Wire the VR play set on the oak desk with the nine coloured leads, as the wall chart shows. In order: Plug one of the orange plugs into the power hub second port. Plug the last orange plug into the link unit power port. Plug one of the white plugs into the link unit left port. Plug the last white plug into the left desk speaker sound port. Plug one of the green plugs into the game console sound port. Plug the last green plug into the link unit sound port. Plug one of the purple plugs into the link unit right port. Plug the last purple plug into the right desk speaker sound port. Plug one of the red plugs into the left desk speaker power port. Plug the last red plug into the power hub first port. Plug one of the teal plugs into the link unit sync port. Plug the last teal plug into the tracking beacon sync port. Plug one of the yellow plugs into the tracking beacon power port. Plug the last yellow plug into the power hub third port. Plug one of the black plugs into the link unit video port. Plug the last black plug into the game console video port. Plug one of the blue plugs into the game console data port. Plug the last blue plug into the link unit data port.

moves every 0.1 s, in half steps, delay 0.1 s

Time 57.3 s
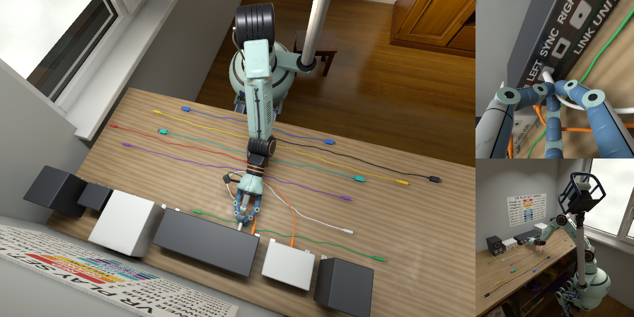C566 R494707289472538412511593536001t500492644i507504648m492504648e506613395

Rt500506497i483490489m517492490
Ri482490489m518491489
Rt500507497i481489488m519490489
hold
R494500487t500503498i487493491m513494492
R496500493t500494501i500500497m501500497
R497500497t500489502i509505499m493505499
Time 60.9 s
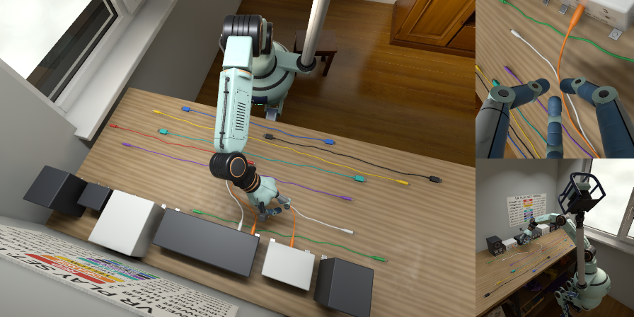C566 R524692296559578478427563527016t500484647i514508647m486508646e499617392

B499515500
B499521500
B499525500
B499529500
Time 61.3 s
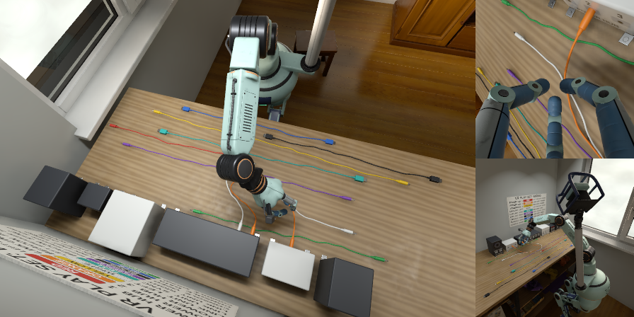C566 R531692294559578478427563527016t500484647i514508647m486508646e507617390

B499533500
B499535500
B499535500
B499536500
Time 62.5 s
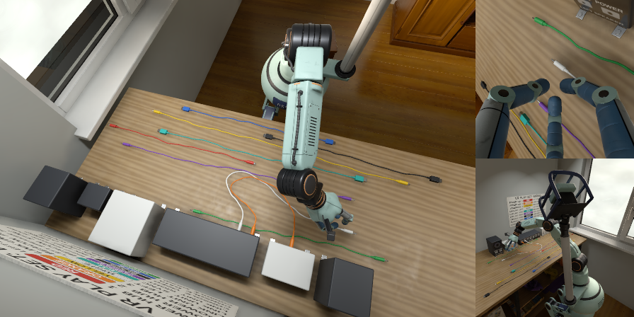C566 R567692284559578478427563527016t500484647i514508647m486508646e541617380

hold
hold
hold
hold
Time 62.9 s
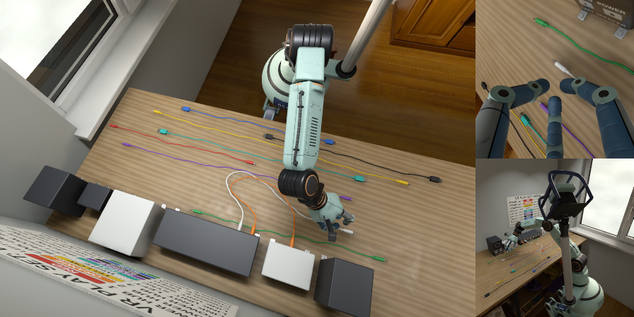C566 R567692284559578478427563527016t500484647i514508647m486508646e540617380

R500518500
R501536502
R501548504
R501548502
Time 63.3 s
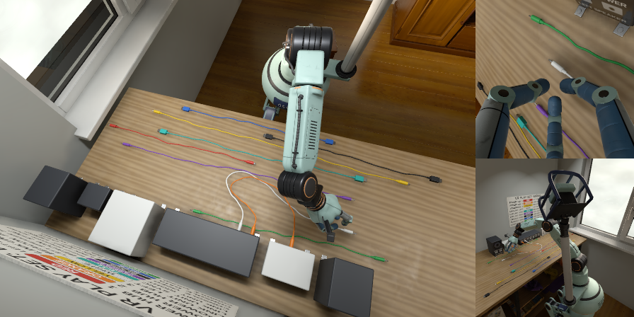C566 R567698285559578478427563527016t500484647i514508647m486508646e540619379

R501544502
R501538502
R501522502
R500506500502500499500
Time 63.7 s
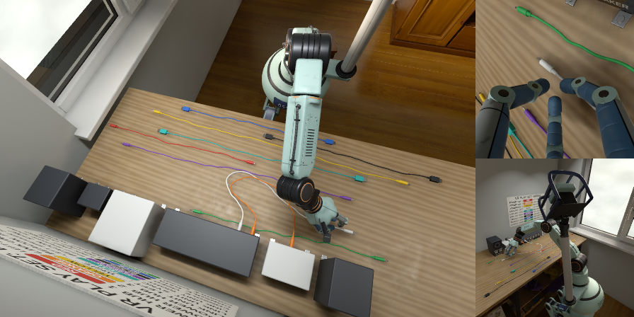C566 R567706285559578478427563527016t500484647i514508647m486508646e540621377

R498500501
hold
hold
hold
R513500494498498501500
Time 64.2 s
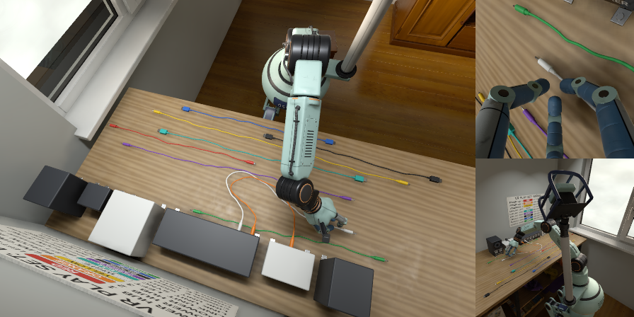C566 R567706285559578479427563527016t500484647i514508647m486508646e540622377

R526502490498496501500
R534508488500494500500
R537510485
R533514486500496500500
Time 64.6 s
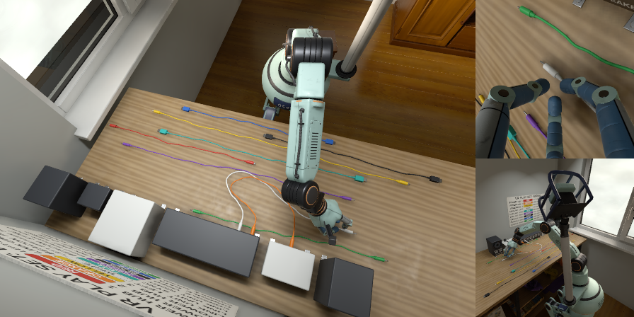C566 R572707283560578480426563525016t500484647i514508647m486508647e543625374

R528518490
R521522492
R513522494
R508520498
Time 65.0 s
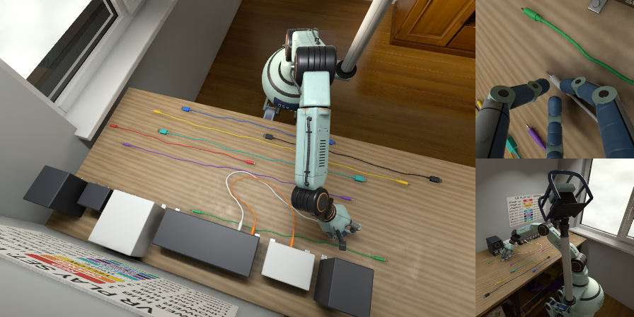C566 R578711281560578481426563524016t500484647i514508647m486508646e545628372

R504514499
R502508499
hold
hold
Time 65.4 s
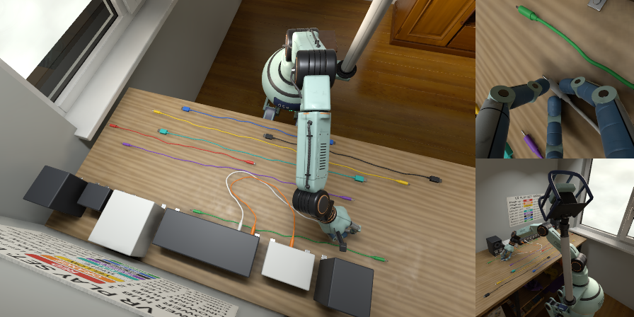C566 R578714280560578481426563523015t500484647i513507646m486507646e545629371

R501504502500498500500
Ri501502501
Rm500502501
R502502499t500502500i499502501m501501501
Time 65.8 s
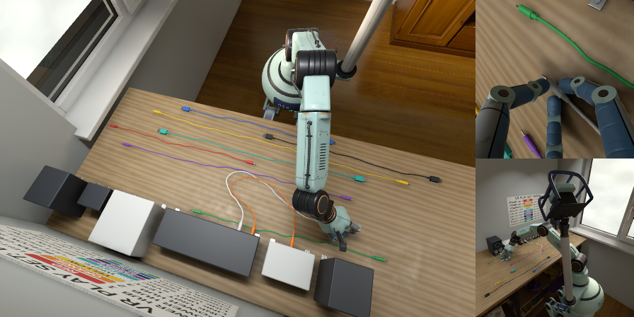C566 R578714281560578481426563523015t500484647i513506646m487507646e545629371

Rt500504499i497500499m503500499
Rt500508497i491496496m508496496
Rt500502500i498500500m502500500
Rt500503501i502502501m499502501
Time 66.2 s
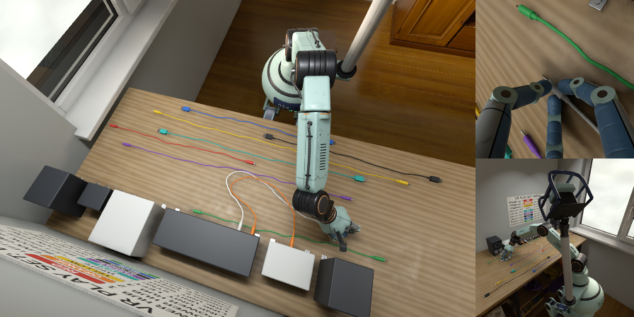C566 R579714280560578481426563523007t500490645i511505645m489505645e545629371

hold
Rt500504501i501502501
Rt500505500
Rt500502498i497500499m503499499
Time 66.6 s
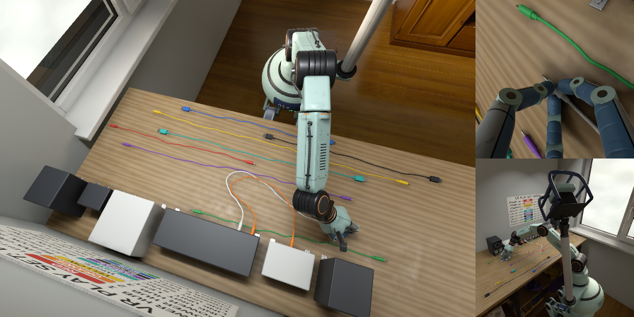C566 R579714280560578481426563523008t500492647i512506646m488506646e545629371

Rt500505496i493497496m507496496
R500500500t500506496i492496496m509495496
R500494500t500504498
R500492500t500503499m507498498
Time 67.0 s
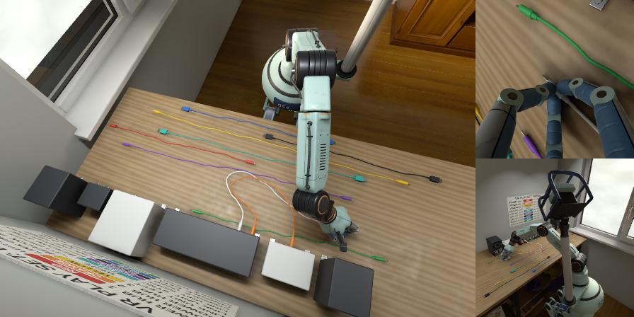C566 R579714280560578481426563523002t500495645i510505645m490504645e545629371

R500492500t500503499
R500490500t500505498i493497497m507497497
R500486500m508497496
R500482500t500506497i491496496m509496495
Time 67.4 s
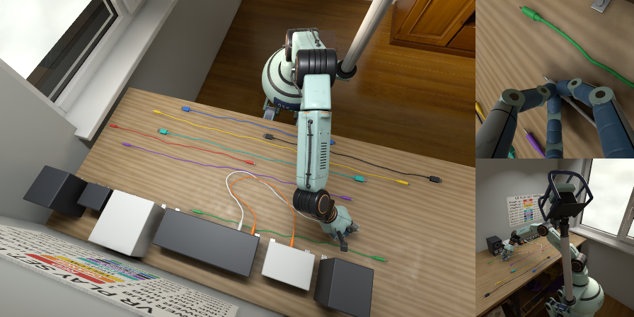C566 R579712281560578481426563523001t500496645i510505645m491504646e545628372

Ri490495494m510495494
Rt500500501i502502501m499502501
Rt500507496i489495494m512494493
R500496500t500518488i476487483m524487482
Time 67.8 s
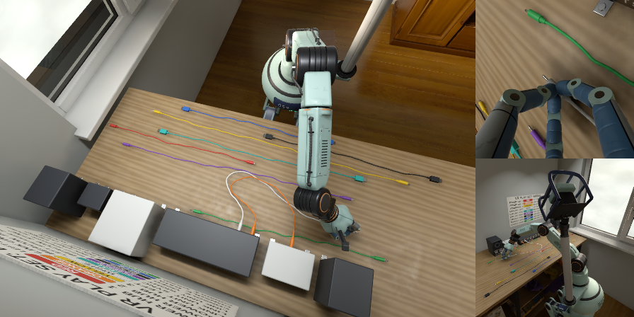C566 R579710281560578481426563523001t500495646i510505645m491505646e545627372

R500490500t500526480i467481470m533481469
R500486500t500499502i500499502m501499502
R500488500t500499502i500499502
Ri499498502m501498502
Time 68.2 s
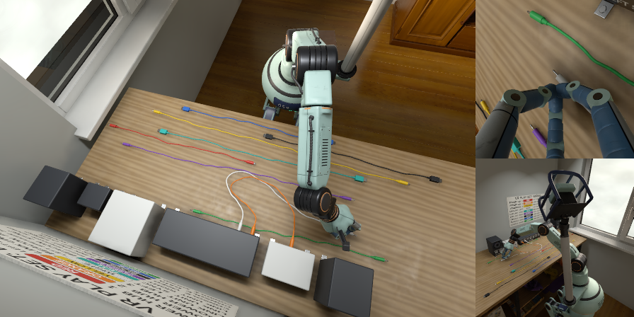C566 R579708281560578481426563523000t500495646i507505646m493505646e545626373

Ri496497500m504497500
Rt500509496i491495495m510494494
R500496500t500506497i494497496m507496496
R500490500i495497497
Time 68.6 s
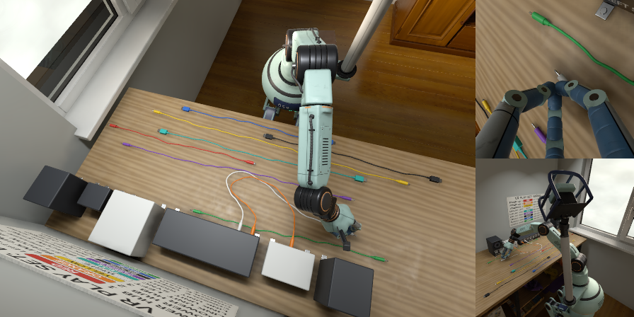C566 R579707281560578481426563523000t500494647i507504647m493504648e545626373

R500490500
R500494500500502500500
hold
Rt500504498i495497497
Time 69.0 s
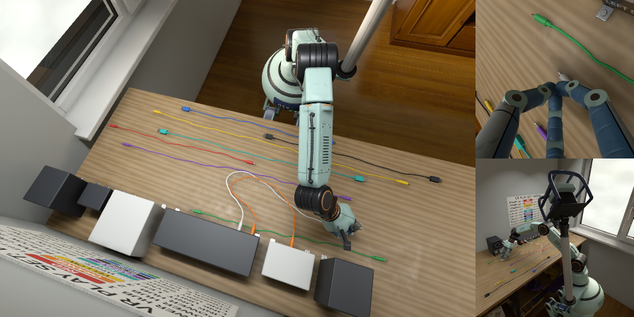C566 R579705281560578481426563524000t500494647i507505647m493505648e545625374

Rm505497497
R493494506t500502498i496498497m504498497
R484482517t500496498i501501498m499501498
R467482522t500491499i506503499m494504499
R448492515t500490500i507504500m493504500
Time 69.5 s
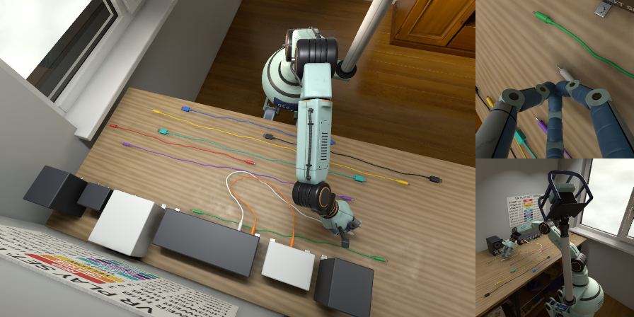C566 R575703283560578480426563523004t500490646i508505646m492506646e543622376

R448510507
R465524502
R481524499
Rt500501500i500499500m500499500
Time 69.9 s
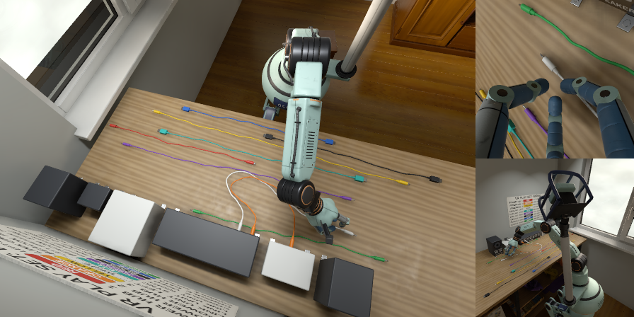C566 R567706284560578481426563524017t500483647i514509646m486509647e540623375

R498502501t500501500i500499500
hold
hold
R507500496500502500500
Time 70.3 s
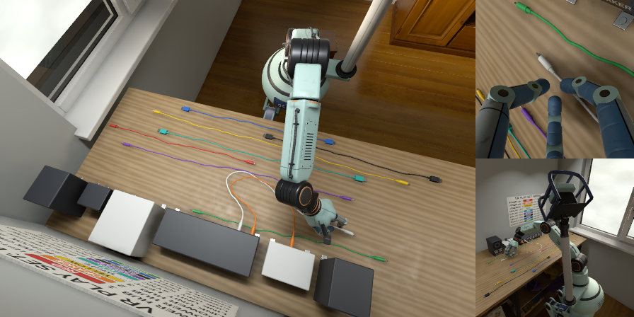C566 R567707284560578481426563524016t500484647i514508646m486508647e540623375

R521502492500506500500
R531506491500508500500
R537508489500510500500
R538512487500510500500
